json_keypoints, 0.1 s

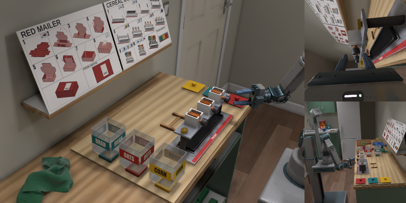R 442 -212 170, 69 72 0, 0 0 -100, 48. Base. Camera 52 1110 967, 46 -71 -54, -82 -56 4
{"arm": {"points": [359.0, -298.6, 169.1, 441.7, -211.8, 203.4, 441.9, -211.6, 135.6]}, "base": [0.0, 0.0, 0.000]}

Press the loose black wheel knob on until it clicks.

{"arm": {"points": [361.8, -295.5, 169.4, 444.5, -208.7, 203.6, 444.6, -208.6, 135.7]}}
